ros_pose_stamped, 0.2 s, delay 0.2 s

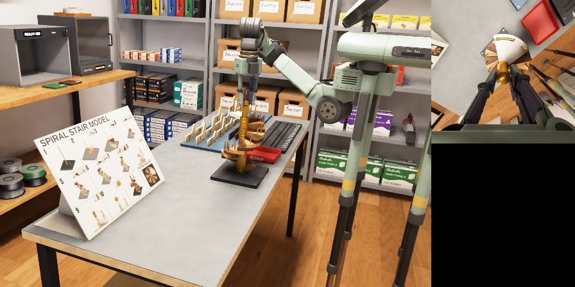R 479 301 300, 0 0 -100, -59 -81 0, 26. Base. Camera -67 1512 604, 45 -83 -34, -87 -49 4
pose: {position: {x: 0.4794, y: 0.3008, z: 0.3004}, orientation: {x: 0.951, y: -0.309, z: 0.001, w: 0.001}}
gripper: {position: 0.0261}
base: {forward: 0.0000, left: 0.0000, turn_left: 0.000}

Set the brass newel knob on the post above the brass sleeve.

pose: {position: {x: 0.4801, y: 0.2999, z: 0.2995}, orientation: {x: 0.921, y: -0.390, z: 0.000, w: 0.001}}
gripper: {position: 0.0363}
base: {forward: -0.0001, left: 0.0001, turn_left: 0.000}
